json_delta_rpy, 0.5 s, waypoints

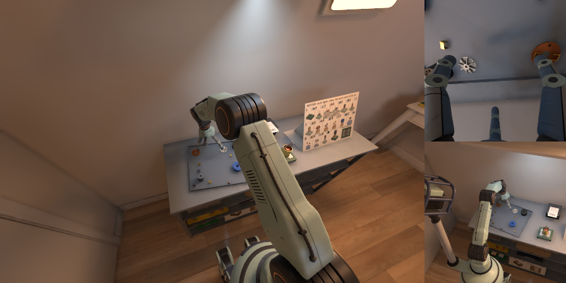R 602 26 864, 4 -20 -98, 78 62 -10, 142, tips 0 -82 147, 71 40 147, -71 41 147. Base. Camera 48 187 1515, 64 -20 -74, -30 -95 0

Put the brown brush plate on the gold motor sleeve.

{"arm": {"position": {"x": -1.6, "y": 63.2, "z": -1.4}, "rotation": {"roll": 6.6, "pitch": 1.3, "yaw": 28.9}, "grip": 0.76, "thumb": {"thumb_x": 0.0, "thumb_y": 17.4, "thumb_z": 0.3}, "index": {"index_x": -19.0, "index_y": -10.6, "index_z": 0.3}, "middle": {"middle_x": 19.9, "middle_y": -10.8, "middle_z": 0.3}}, "base": {"forward": -0.2, "left": 0.2, "turn_left": 0.0}}
